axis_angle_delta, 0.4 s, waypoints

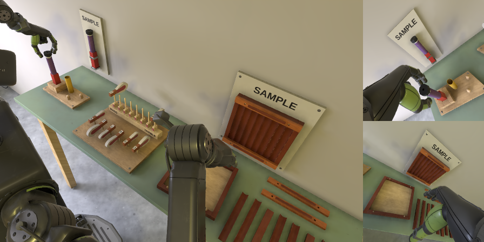R 401 -335 258, 1 -1 -100, 100 0 1, 96, tips 15 -12 123, 21 106 124, 4 106 125, -13 107 122, -28 104 102. L 321 532 206, -1 0 -100, -97 -22 1, 39, tips 14 -20 124, 24 -74 126, 7 -74 126, -10 -41 63, -22 -39 57. Base. Camera 83 -521 772, 53 48 -70, 74 -67 9

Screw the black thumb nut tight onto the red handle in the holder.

right position: 0.1 0.0 0.0; rotation: 0.62 0.78 -0.11 0.5
left position: 0.3 0.0 0.0; rotation: -0.02 0.00 1.00 45.4; gripper: 4.0; thumb: 0.0 0.0 0.0; middle: 0.0 0.0 0.0; ring: 0.0 0.0 0.1; little: 0.0 0.0 0.3
base: 0.0 0.1 0.0
